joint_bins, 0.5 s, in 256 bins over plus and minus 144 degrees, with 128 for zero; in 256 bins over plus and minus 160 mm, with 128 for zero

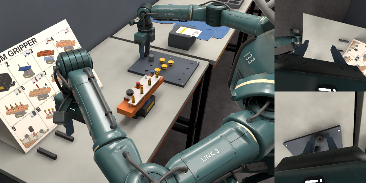R joints 82 34 -85 49 -96 87 -161, 608 -335 13, -1 -1 -100, -8 -100 1, 38. L joints 89 67 -71 102 92 -108 -56, 435 362 171, 1 1 -100, 100 -2 1, 76. Torso joints 256. Base. Camera 76 758 699, 37 -71 -60, -89 -46 0

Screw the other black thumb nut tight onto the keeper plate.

128 128 128 128 128 128 128 0 128 128 128 128 128 128 128 176 128 128 128 128
